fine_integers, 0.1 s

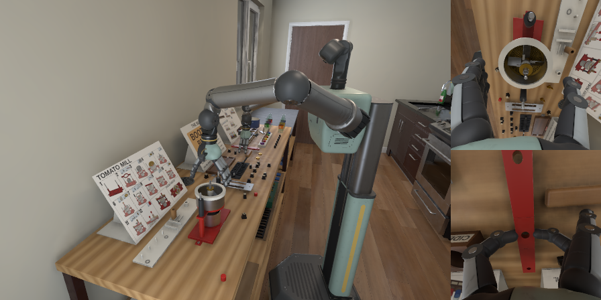R 455 -574 17, 0 0 -100, 24 97 0, 22, tips 0 -21 128, 23 90 139, 0 18 130, -23 90 139. L 597 317 224, 0 2 -100, 97 -25 0, 126, tips 0 76 145, 23 -74 147, 0 -74 147, -23 -74 147. Base. Camera 468 1177 676, 7 -93 -36, -100 -8 1
45478,-57439,1655,3780,31170,37,2206,0,-2135,12812,2303,8987,13942,0,1841,13011,-2303,8978,13920,59653,31656,22360,-24689,-19188,-181,12610,0,7583,14488,2303,-7388,14677,0,-7373,14658,-2303,-7399,14672,0,0,0

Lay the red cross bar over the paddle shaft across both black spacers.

45638,-54793,3875,2040,31317,17,709,0,-983,12251,2303,8768,14091,0,16,12027,-2303,8519,14228,59623,31681,22378,-24694,-19192,-183,12610,0,7552,14499,2303,-7378,14684,0,-7363,14665,-2303,-7389,14680,0,4,-1
